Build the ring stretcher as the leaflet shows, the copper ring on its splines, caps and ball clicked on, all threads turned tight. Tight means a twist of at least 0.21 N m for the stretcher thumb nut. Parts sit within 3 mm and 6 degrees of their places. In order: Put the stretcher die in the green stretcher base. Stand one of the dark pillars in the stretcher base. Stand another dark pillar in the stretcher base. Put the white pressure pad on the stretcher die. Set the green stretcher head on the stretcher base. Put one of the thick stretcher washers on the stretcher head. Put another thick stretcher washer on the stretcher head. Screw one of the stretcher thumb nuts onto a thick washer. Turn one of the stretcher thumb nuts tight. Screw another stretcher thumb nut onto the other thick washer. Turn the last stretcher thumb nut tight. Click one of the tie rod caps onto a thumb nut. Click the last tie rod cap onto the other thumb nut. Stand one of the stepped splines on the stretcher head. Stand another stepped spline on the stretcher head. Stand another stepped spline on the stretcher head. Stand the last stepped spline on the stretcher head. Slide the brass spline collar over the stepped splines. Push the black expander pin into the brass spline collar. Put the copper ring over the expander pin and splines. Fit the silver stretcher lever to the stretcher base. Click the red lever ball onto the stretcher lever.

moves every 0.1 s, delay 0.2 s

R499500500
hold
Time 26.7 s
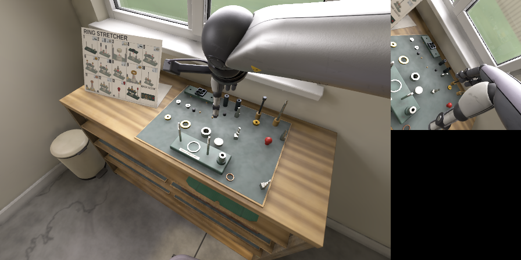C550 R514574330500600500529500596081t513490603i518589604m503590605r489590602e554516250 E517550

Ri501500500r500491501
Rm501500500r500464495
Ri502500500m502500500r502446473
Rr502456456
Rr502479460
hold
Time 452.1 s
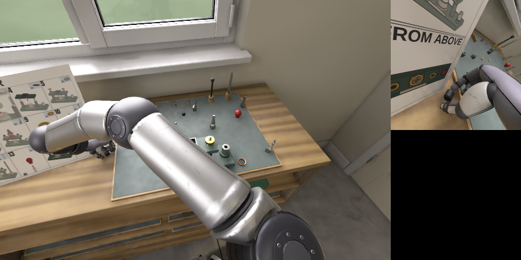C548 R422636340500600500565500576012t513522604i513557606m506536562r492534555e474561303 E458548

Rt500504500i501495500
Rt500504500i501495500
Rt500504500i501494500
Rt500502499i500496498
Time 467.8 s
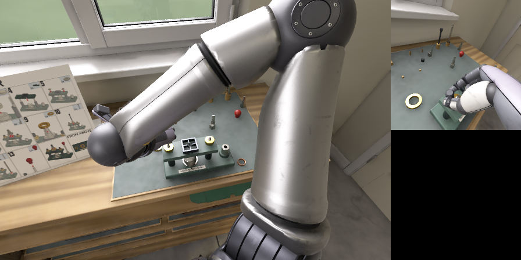C548 R475599327475586545588500548004t512528605i513551605m505537557r492535551e528524302 E458548

R510500495518528504500
R508501496516525503500t501506498
R506504497512518502500
R504506498508512501500
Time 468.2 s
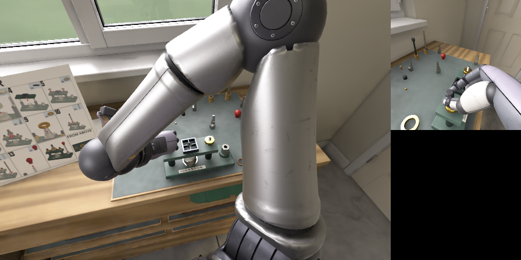C548 R479599326490571569599500515003t513528605i513551605m505537557r492535551e515521297 E458548

R502506499
R501504499502503500500
hold
hold
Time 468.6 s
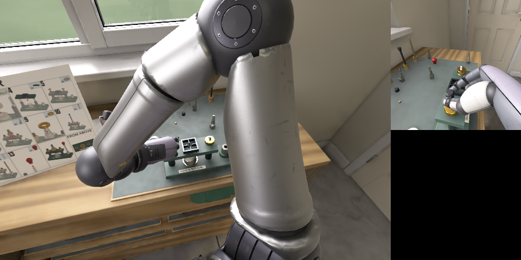C548 R481600326497566575600500504004t513528605i513551605m505537557r492535551e510522297 E458548

hold
R499499498499500500500
R498499498498500501500
R498500497497500501500
R498501497497500502500
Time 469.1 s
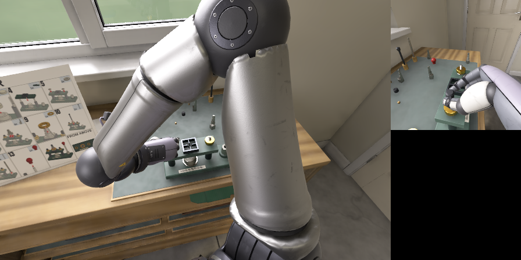C548 R481600326497566575600500504004t513528605i513551605m505537557r492535551e510522297 E458548

R498502498497500501500
hold
R499503499
R499504499
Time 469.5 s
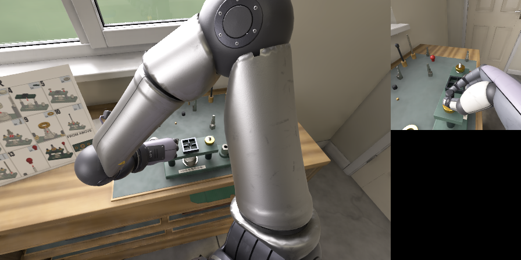C548 R480601325496569572600502504004t513528605i513551605m505537557r492535551e511522297 E458548

R500506499
R500506499
hold
hold
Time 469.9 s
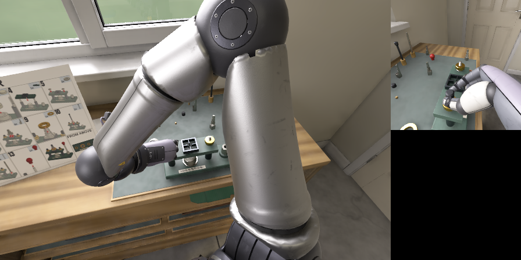C548 R480603325496569572600502504004t513528605i513551605m505537557r492535551e510523298 E458548

hold
hold
R499501500496500500500t499504499i500496499
R500502501491500500500t500501500i500499500
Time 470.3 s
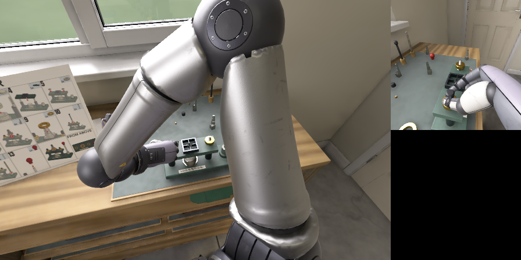C548 R480603325496569572600502504004t513528605i513551605m505537557r492535551e509523298 E458548

R500502501t500499500i500501500
R500501500494501500500t500498500i500502500
R499500499498502500500t500497500i500503500
R499499499499502500500t500496500i500504500
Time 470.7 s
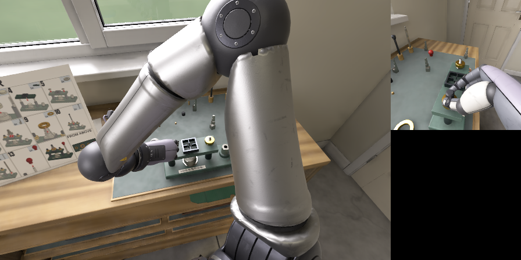C548 R480604325496574567600502503005t512527605i513553606m505537557r492535551e511524300 E458548

R499492499498502499500t501493500i500505500m500500502r500499502
R498484500495501499500r500499503
R497480500491500499500r500499504
R497480501487500500500m500500502
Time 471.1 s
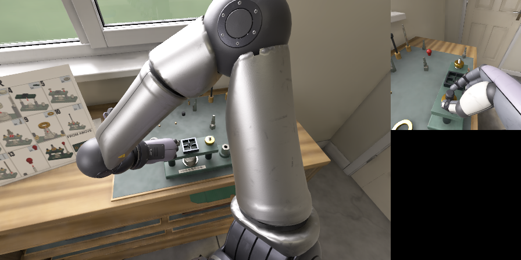C548 R480603325498576565600502501013t512522605i513557605m505537558r492534552e512524300 E458548

R496483501484500500500r500500502
R496486502483500499500m500500502
R495489502482500499500m500500502
R495492502481500499500
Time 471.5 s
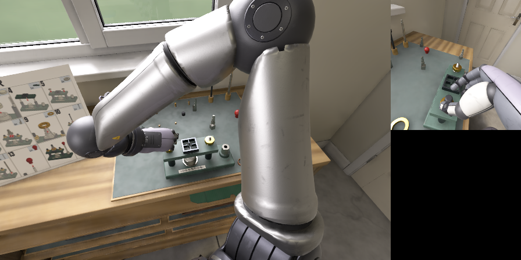C548 R479598325498584554600502501016t513519605i513559606m505537560r492534555e517524301 E458548

R495494502481500499500
R496496502481499499500m500500501
R495498501481499499500
R495500502481500499500
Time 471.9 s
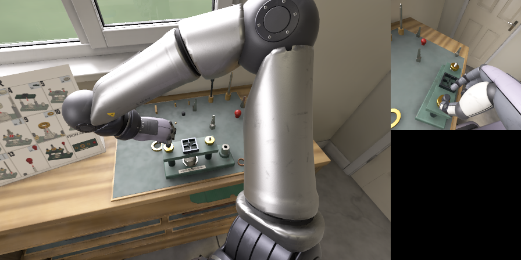C548 R478596326499593536600501501016t513519605i513559606m505537561r492534555e521525304 E458548

R495502502480500499500
R496505502481500499500e497510510
R496509501483500500500e495507507
R497512501487500500500e493505504
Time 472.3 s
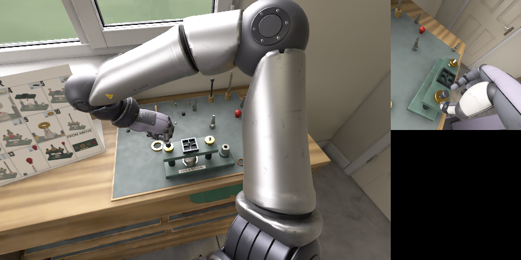C548 R476596326500599515600500501016t513519605i513559606m505537562r492534555e521529307 E458548

R497511500491500500500
R498510499
R499508499
R499507499
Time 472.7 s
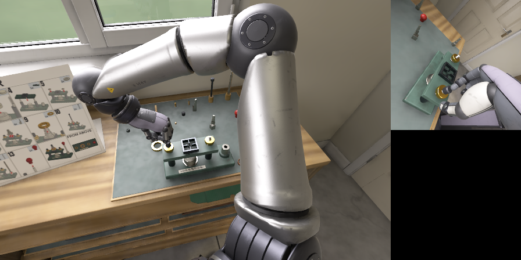C548 R476599326500600501600500501016t513519605i513559606m505537562r492534555e520531309 E458548

R499508499
R499509499i499501500
R499509499
R499508499
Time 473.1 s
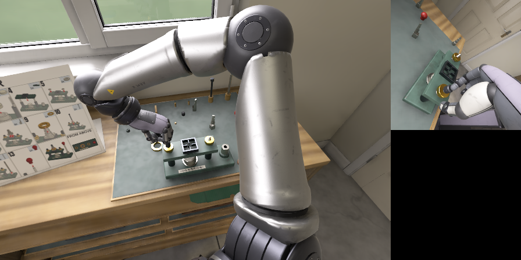C548 R475600326500600500600500501016t513519605i513558605m505537562r492534555e519531310 E458548

R499504499i499502501
R499499499
R499494499
R499491499
R499491499
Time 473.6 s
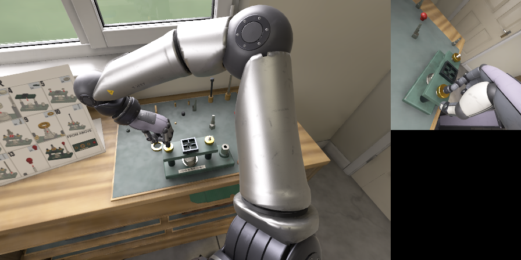C548 R475600326501600500600499501016t513519605i513558605m505537562r492534555e518531310 E458548

hold
Ri500499500
hold
R500499499
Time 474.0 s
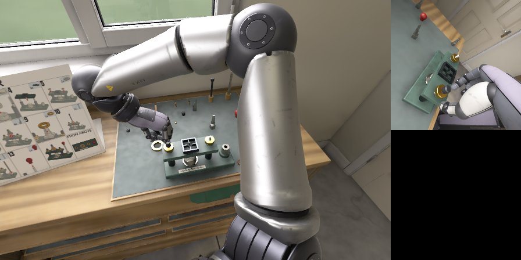C548 R475598326500600500600500501017t513519605i512560606m505537562r492534555e519531309 E458548

hold
R499499500
R494497504500496500500
R488496511500491500500
R479495519500484500500e480498495
R472495526500479500500e474498493
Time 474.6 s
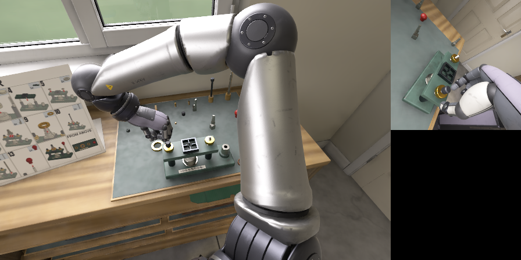C548 R475598326500600500600500502016t513519605i512559606m505537562r492534555e519531309 E458548

R466496531501474500500
R462496534501472500500
R461496537501470500500
R460497538501470500500
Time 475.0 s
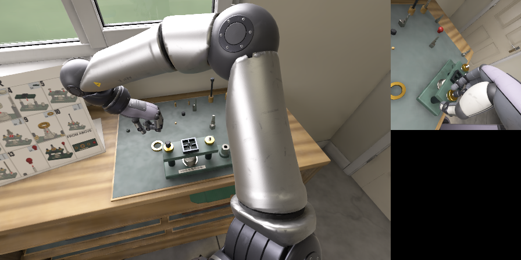C548 R468597334500600499598500522016t513519605i512559606m505537562r492534555e513531308 E458548

R460497538501469500500
R460498537501469500500
R460498537500469500500
R460498537500470501500
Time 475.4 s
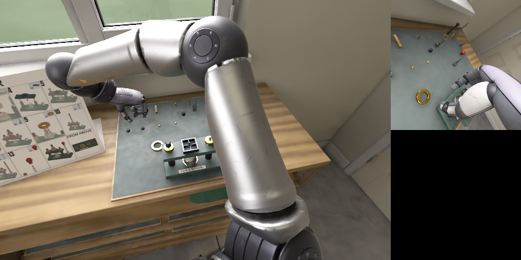C548 R456596345500600500586500551016t513519605i512559606m505537562r492534555e504534309 E458548

R460498538501470501500
R461499538501470501500
R463499536501471501500
R466500533501473501500
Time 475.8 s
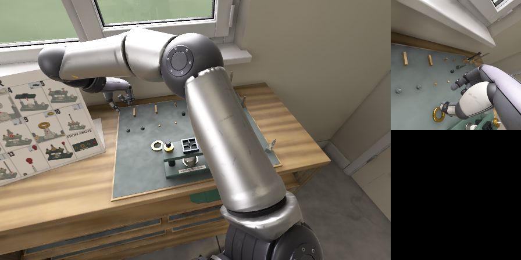C548 R443595357500600499565501576016t513519605i512559606m505537562r492534555e497540310 E458548

R472501527501478501500
R479502520501483500500
R487502512
hold
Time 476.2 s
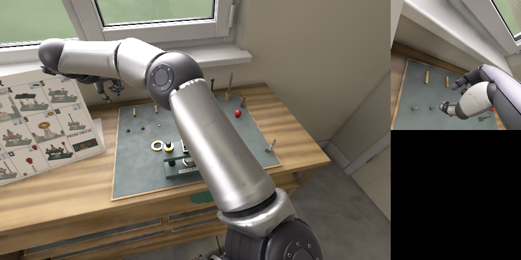C548 R432596368500600499540501592016t513519605i512559606m505537562r492534555e491547311 E458548

R497499501
R499499499500499501500
hold
R500499499
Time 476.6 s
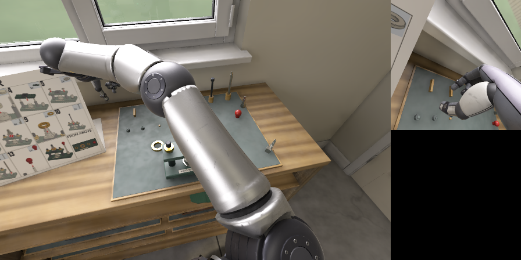C548 R429596372501600500532500595016t513519605i512559606m505537562r492534555e488550311 E458548

hold
hold
B500499500
B497494500
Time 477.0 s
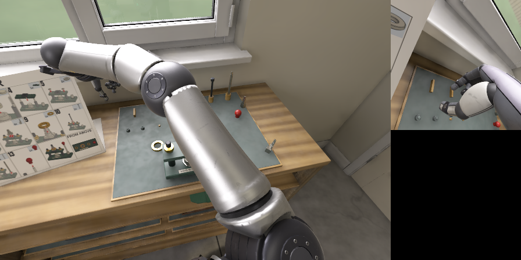C548 R429596372500600500531500595016t513519605i512559606m505537562r492534555e488550311 E458548

B492483500
B485471501
B480460501
B476452501
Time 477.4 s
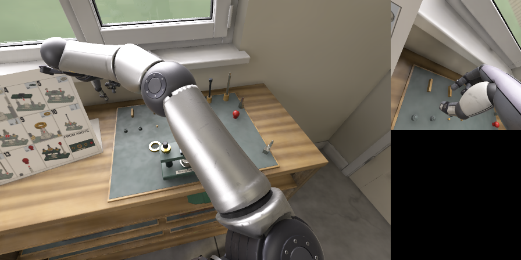C548 R430596372500600500531500595016t513519605i512559606m505537562r492534555e488550311 E458548

B474446501
B472443501
B472442500
B473445500
